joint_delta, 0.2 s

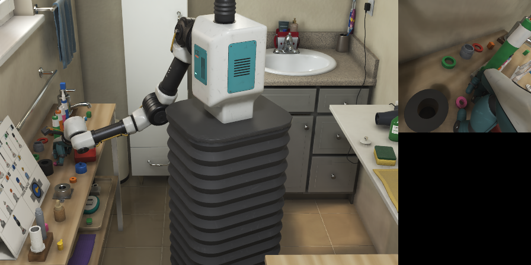R joints 11 19 63 -20 -62 101, 450 -502 10, 26 0 -97, 0 -100 0, 19, tips 17 23 107, 17 71 108, 6 43 74, -10 40 66, -21 39 60. Torso joints 426. Base. Camera 745 1368 1040, -39 -81 -44, -90 44 0

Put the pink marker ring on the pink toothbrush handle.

R519492447482533514499t500499499i500500500m500500500r500500499l500500500 B500500500
